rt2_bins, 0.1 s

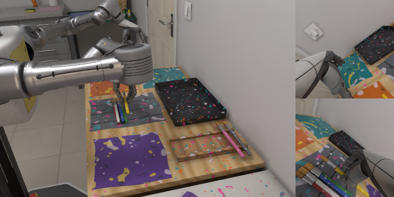R 477 59 872, 1 0 -100, 100 6 1, 8, tips 17 39 134, 24 64 135, 7 62 135, -11 61 132. L 578 348 1007, 0 0 -100, -100 0 0, 104, tips 9 10 133, 25 -112 135, 7 -113 135, -11 -113 131. Base. Camera 375 -924 1427, 18 85 -49, 97 -22 -4

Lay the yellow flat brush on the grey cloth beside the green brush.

0 125 132 126 128 128 129 255 128 128 128 128 128 128 128 128 128 128 128 128 128 128 128 128 128 128 0 128 128 128 128 128 128 128 128 128 128 128 128 128 128 128
